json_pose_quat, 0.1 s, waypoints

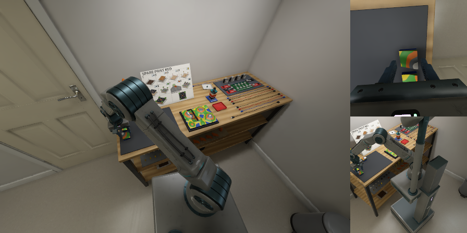R 479 381 63, 0 -1 -100, -18 98 -1, 55. Base. Camera 0 135 715, 64 -13 -75, -19 -98 0
{"arm": {"position": [0.479, 0.381, 0.063], "rotation": [0.002, -0.091, 0.996, -0.005], "gripper": 0.055}, "base": [0.000, 0.000, 0.000]}

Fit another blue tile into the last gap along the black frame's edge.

{"arm": {"position": [0.479, 0.381, 0.060], "rotation": [0.002, -0.090, 0.996, -0.005]}}
